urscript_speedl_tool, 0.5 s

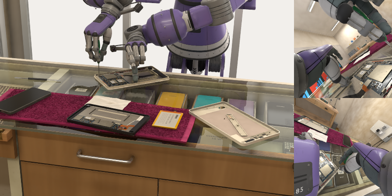R -142 473 1432, -4 99 -11, -65 -11 -75, 2, tips 14 38 124, 24 55 125, 7 55 125, -10 42 56. L -28 493 1353, 10 64 -76, 5 76 65, 45, tips 14 -6 121, 15 -90 124, 7 -44 74, -10 -40 66. Camera 538, 1 39 92, 100 -2 0

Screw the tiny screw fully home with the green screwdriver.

speedl(in_tool([0.001, -0.001, -0.001, -0.03, -0.05, 0.42]), a=5) # right
rq_move(255) # right
set_thumb([0.000, 0.000, 0.000]) # right
set_index([0.000, 0.000, 0.000]) # right
set_middle([0.000, 0.000, 0.000]) # right
set_ring([0.000, 0.004, -0.001]) # right
speedl(in_tool([-0.001, 0.000, 0.001, 0.00, 0.00, 0.00]), a=5) # left
rq_move(132) # left
set_thumb([0.002, 0.004, 0.004]) # left
set_index([0.000, 0.000, 0.000]) # left
set_middle([0.000, 0.000, 0.000]) # left
set_ring([0.000, 0.000, 0.000]) # left
